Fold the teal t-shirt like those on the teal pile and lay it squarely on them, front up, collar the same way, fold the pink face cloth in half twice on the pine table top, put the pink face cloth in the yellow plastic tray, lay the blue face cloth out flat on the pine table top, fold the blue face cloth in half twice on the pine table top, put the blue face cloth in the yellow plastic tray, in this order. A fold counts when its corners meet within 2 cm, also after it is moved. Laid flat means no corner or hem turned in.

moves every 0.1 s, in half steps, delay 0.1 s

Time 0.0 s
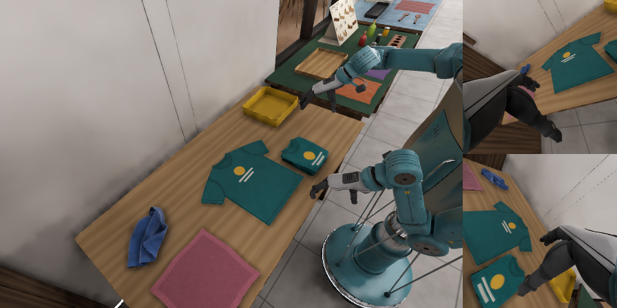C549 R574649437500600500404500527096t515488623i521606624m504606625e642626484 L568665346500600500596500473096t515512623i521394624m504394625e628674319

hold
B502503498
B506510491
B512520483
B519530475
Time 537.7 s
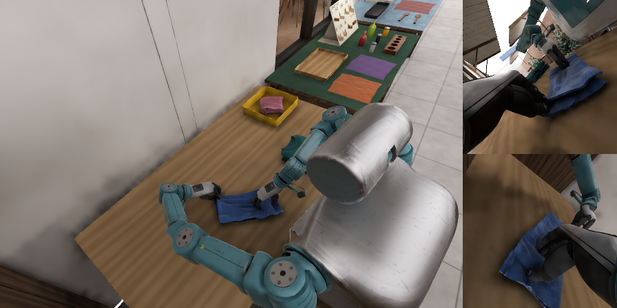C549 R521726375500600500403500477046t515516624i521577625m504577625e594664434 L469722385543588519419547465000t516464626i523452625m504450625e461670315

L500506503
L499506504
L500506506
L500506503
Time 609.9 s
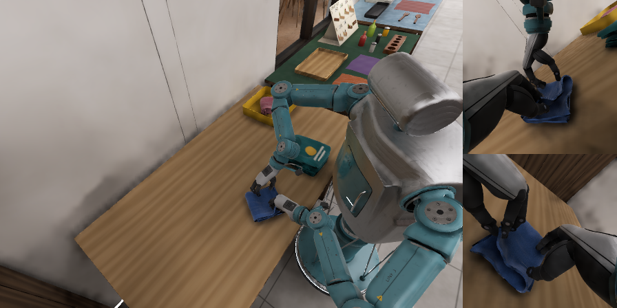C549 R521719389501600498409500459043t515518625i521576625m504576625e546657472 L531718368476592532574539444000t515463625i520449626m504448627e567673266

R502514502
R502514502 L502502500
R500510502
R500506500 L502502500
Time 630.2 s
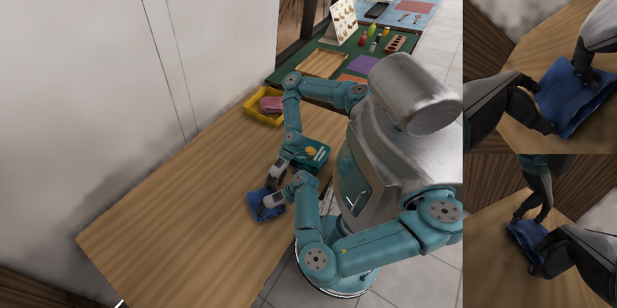C549 R534722396496598481424484437037t515521624i521573625m504574625e562657491 L526722366500600500598500518079t515500625i521406626m504405625e547669298

R500478500 L500482500t500489500i500510500m500512500
R500480500m500498500 L500482500t499500500i500499500m500501500
R498480500 L500480496500502500500t500495500i500502500m500501500
R494480498502502498500 L502480494500506500500t500500499i500502500m500502500
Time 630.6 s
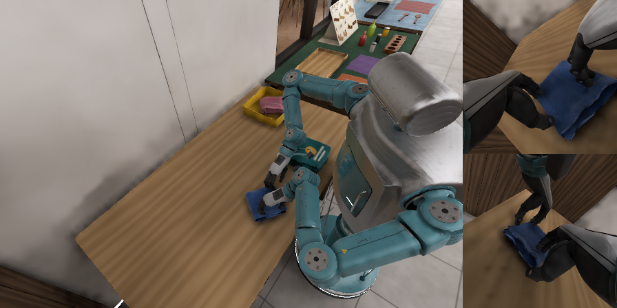C549 R534717396496598481424484437047t515516624i521578625m504579625e562654492 L526718366500600500598500518055t515488625i521417626m504419625e547667298

R490480496502504498500 L504480490500512500500t500497500i500503500m500505500e499478480
R486480493504504498500 L509482486500518498500t500497500i500504500
R482482491506506498500 L509482480500522500500t500499500i500500499m500501500
R481482487506506498500 L511482477500524500500t500494499i500503499m500502499
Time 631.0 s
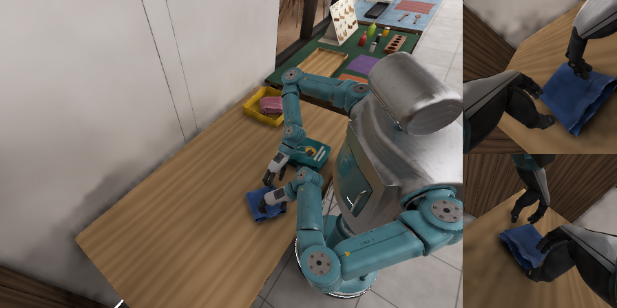C549 R532713396496598483422486439047t515516624i521578625m504578625e560651490 L527713364500600500599500510052t515486624i521419626m504421625e547663293

R479482487506508498500e471480477 L511482475500528500500t500499500i500503500m500501500
R477482487506508498500 L511482475500530500500t500497500m500502500
R475484487508508498500 L511484475500530498500t500501500i500501500m500500501
R477486485508508498500 L511484475500530498500t500501500
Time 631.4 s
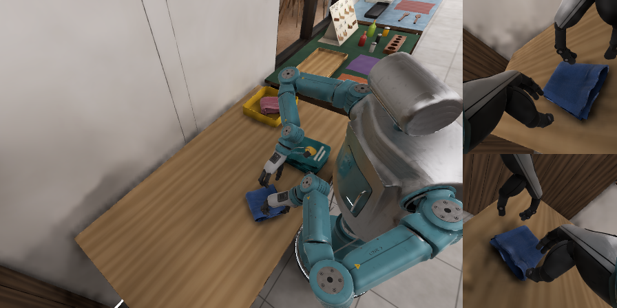C549 R528709393497599488419490442047t515516624i521578625m504578625e554648485 L529710359500600500599500490046t515483624i521422626m504422625e550659283

R477490485506508496500 L511488477500528500500m500499500
R477492485504508496500 L511490479500526500500
R479496485504508498500 L509492480500526500500e524478459
R481496483504508498500 L507494482502524500500
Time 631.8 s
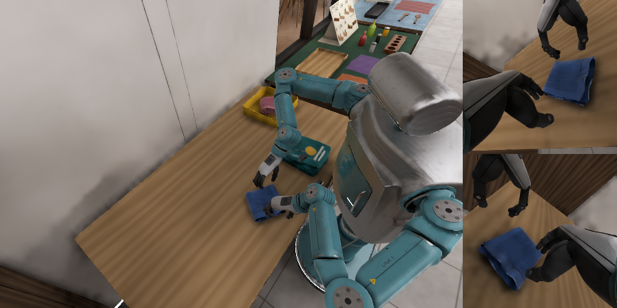C549 R522707390499600492415495447047t515516624i521578625m504578625e549645479 L532707354500600500595500469047t515484624i521422625m504422625e555655272

R479496481504508498500 L507496482502522502500
R479496479504508498500 L507496482502522502500
R479498479504508498500 L507494484504524502500
R479498479504508498500 L509494484504524504500
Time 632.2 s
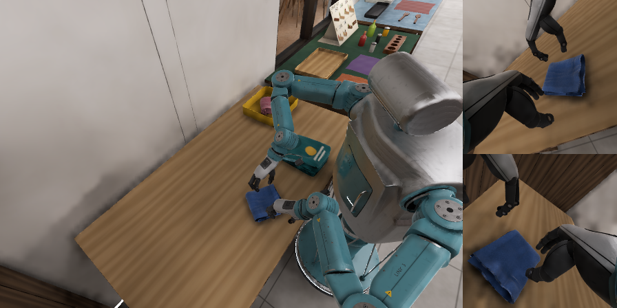C549 R518706386500600496412498452047t515516624i521578625m504578625e544644473 L533705350499600501588502453047t515484624i521422625m504422625e560652264

R477498479504510498500 L509496484504524504500
R477498477504510498500 L507498484506522504500
R477498477504510498500 L507498484506522506500
R477498475502510498500e484490461 L509498484506524506500
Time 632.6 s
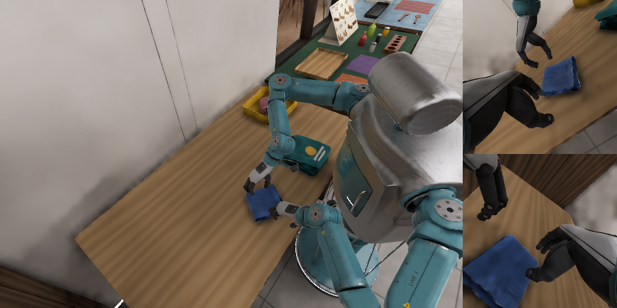C549 R513706382502600499409501458047t515516624i521578625m504578625e541644465 L535704347496600505578506438047t515484624i521422625m504422625e568650257

R477500475502510498500 L507498486506524508500
R477500475504510498500 L505500486506520508500
R487498483 L502500492504512504500
hold
